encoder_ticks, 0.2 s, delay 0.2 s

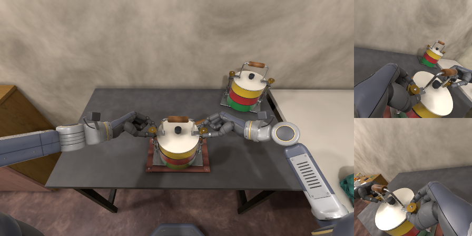R joints 80 39 -85 106 91 -59 20, 434 -94 956, -19 86 -47, 98 21 -1, 8, tips 15 32 123, 15 65 125, 7 45 63, -10 43 56, -22 42 51. L joints 67 90 -122 108 19 15 126, 437 89 955, -14 -87 -47, -99 16 1, 9, tips 16 -31 124, 16 -65 125, 6 -45 62, -10 -43 56, -22 -42 51. Torso joints 558. Base. Head 0 50. Camera 109 0 1415, 64 0 -77, 0 -100 0
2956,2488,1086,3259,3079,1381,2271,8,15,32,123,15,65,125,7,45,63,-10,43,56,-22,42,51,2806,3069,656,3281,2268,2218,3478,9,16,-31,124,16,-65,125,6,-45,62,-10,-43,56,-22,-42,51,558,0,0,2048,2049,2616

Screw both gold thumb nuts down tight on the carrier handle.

3067,2434,998,3345,2930,1440,2385,0,20,70,103,24,22,100,7,44,63,-10,43,56,-21,42,51,2753,3088,662,3178,2128,2375,3609,0,21,-70,103,24,-24,102,6,-45,62,-10,-42,56,-22,-42,51,558,0,0,2048,2048,2616
